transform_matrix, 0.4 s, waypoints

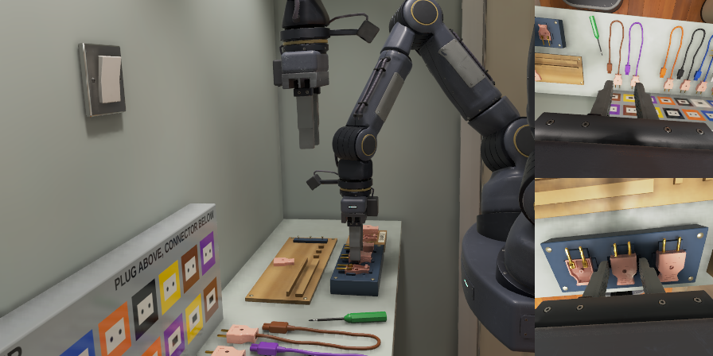R 383 -64 52, 0 0 -100, -1 -100 0, 42. L 413 269 327, -1 0 -100, 0 100 0, 30. Base. Camera 269 1054 417, 25 -95 -18, -97 -25 -5
right matrix: 1.000 -0.006 0.003 0.383 -0.006 -1.000 -0.001 -0.064 0.003 0.001 -1.000 0.052; gripper: 0.042
left matrix: -1.000 0.001 -0.006 0.413 0.001 1.000 -0.003 0.269 0.006 -0.003 -1.000 0.327; gripper: 0.030
base: 0.000 0.000 0.000

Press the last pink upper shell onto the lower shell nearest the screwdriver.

right matrix: 1.000 0.006 0.001 0.403 0.006 -1.000 -0.003 -0.067 0.001 0.003 -1.000 0.070
left matrix: -1.000 0.000 -0.001 0.413 0.000 1.000 0.000 0.269 0.001 0.000 -1.000 0.326
